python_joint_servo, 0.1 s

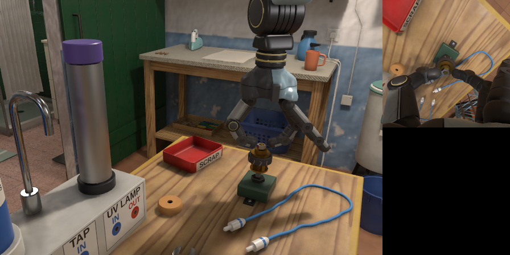R joints -7 33 -9 106 7 42 108, 701 -2 118, -1 0 -100, -40 -92 0, 23, tips 0 -24 158, 30 123 158, 0 22 160, -30 125 157. Torso joints 534. Camera 165 416 429, 84 -39 -38, -41 -91 2
arm.servo_j([-0.114, 0.572, -0.152, 1.849, 0.122, 0.737, 1.878])
arm.gripper.move(0.023)
arm.move_thumb(0.000, -0.024, 0.158)
arm.move_index(0.030, 0.123, 0.158)
arm.move_middle(0.000, 0.022, 0.160)
arm.move_ring(-0.030, 0.125, 0.157)
torso.move(0.534)

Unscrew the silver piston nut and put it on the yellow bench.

arm.servo_j([-0.195, 0.579, -0.253, 1.853, 0.196, 0.739, 2.273])
arm.move_thumb(0.000, -0.025, 0.158)
arm.move_index(0.030, 0.125, 0.157)
